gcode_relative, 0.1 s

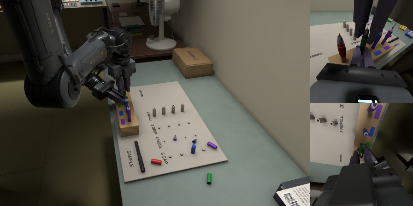R 209 38 914, 0 -1 -100, -90 -44 0, 19. L 202 43 859, 76 -55 -34, -58 -81 0, 11. Base. Camera 176 -724 1409, 17 78 -60, 98 -20 0

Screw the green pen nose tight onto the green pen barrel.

T1 G91 G1 X0.0 Y0.0 Z0.0 A0.0 B0.1 C12.5 S19.5
T2 G91 G1 X0.0 Y0.0 Z0.0 A0.0 B0.0 C0.0 S0.0
